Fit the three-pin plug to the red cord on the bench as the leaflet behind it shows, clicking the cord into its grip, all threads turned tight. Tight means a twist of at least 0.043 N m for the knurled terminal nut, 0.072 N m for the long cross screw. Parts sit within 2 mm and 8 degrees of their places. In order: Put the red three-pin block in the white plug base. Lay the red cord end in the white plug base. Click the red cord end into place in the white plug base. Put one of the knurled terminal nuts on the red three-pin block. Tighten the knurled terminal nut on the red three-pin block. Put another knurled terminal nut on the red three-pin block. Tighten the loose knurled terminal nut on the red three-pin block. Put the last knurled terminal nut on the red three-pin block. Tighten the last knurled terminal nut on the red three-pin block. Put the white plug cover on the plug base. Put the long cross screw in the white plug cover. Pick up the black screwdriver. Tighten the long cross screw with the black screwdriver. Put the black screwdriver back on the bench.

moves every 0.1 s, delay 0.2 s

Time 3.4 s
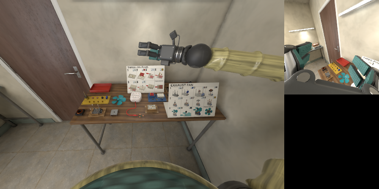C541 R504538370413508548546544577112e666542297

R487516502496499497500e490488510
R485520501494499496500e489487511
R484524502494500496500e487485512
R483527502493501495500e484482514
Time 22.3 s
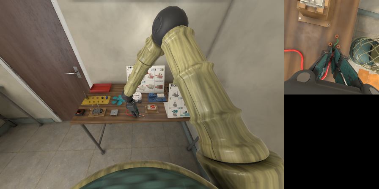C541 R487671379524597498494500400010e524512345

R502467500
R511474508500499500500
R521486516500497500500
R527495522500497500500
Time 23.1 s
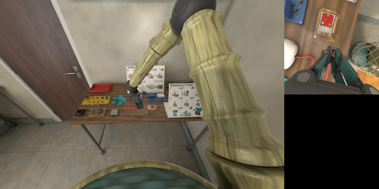C541 R498656387524597499498500400010e539502342

R522504517501498500500
R513504510501499500500
R504504503
R500503500
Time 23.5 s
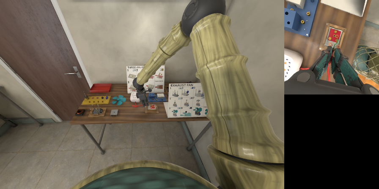C541 R509656396524597500503500400010e548504345

R499502500500500500500
R500500500
hold
hold
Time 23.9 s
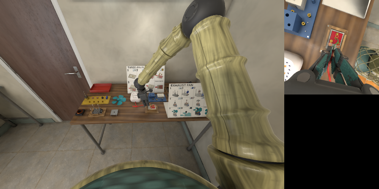C541 R510658397524597501503500400010e549505346

hold
hold
hold
R502500500
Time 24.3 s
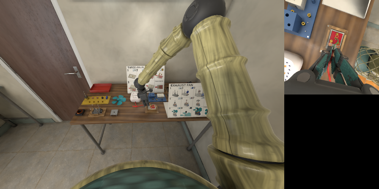C541 R510658397524597501503500400010e549505346

R503501499
R505502499
R507503500499500500500
R506505500
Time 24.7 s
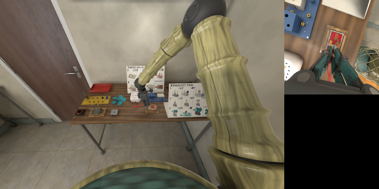C541 R511658397524597501503500400010e549505346

R503507500
R500507500
R499505500
R499504500
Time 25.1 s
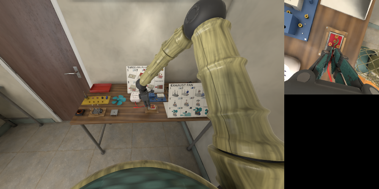C541 R513660397524597500503499400010e551507347

R500503500
hold
hold
hold
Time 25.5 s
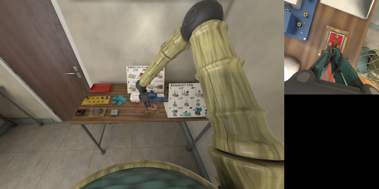C541 R513662397524597500504499400010e550508348

R500500500500500500510
R500500500500500500508
hold
hold
R499500499500500501500
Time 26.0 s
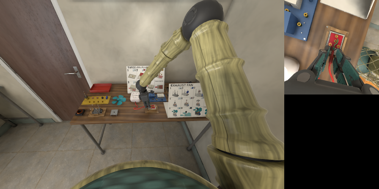C541 R513662397524597500504499400019e550508348

R500500499500500503500
R501499500500500507500
R502498500500500512500
R503499500500500514500
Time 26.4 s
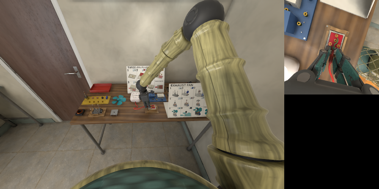C541 R513662397522598500504499400019e552508348

R503501500500500513500
R501504499500499509500
R500506499
R499508500500500501500
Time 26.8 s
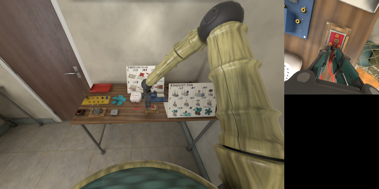C541 R513662397504600500504500400019e567509348

R499511500
R500513500
R500516500
R500518500
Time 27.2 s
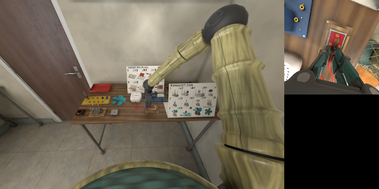C541 R514663398502600500504500400019e570511349

R500519500
R500519501499500503500
hold
hold
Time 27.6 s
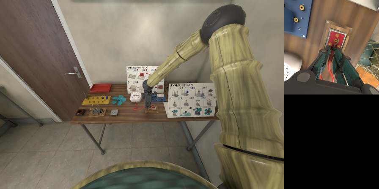C541 R514663398503600501504501400019e569511350

R500519500
hold
R500518500
R500515500
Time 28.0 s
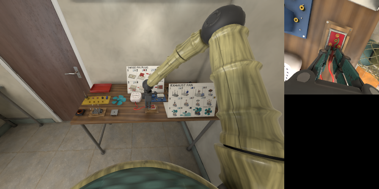C541 R514663398503600500504500400019e569511350

R501504501499497503500
R503487503499492503500
R508478508499481502503
R514481513498466500500e534508499
